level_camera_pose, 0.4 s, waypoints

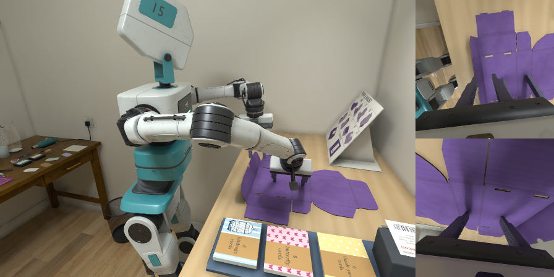R 289 478 791, 22 75 62, -95 0 32, 90. L 186 408 882, 8 100 -3, 94 -9 -33, 44. Base. Camera 498, -1 35 94, 100 4 0
R572620448522575562405500532090 L546602471508600497594491467044 B500500500

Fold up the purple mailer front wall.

R570620446520577561405500532091 L550601469508600497594491467054
